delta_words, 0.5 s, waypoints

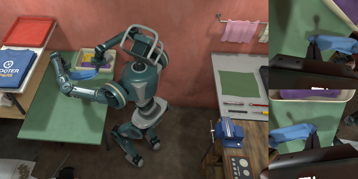R -310 1328 1231, -24 97 -4, 95 24 18, 3. L -522 1329 1191, 25 97 3, 95 -25 17, 3. Base. Camera 2274, -1 79 61, 100 1 0

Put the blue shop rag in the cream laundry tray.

R right 1 down 1 tipaway 0 close 3 L up 1 tipaway 0 close 1 B498479362
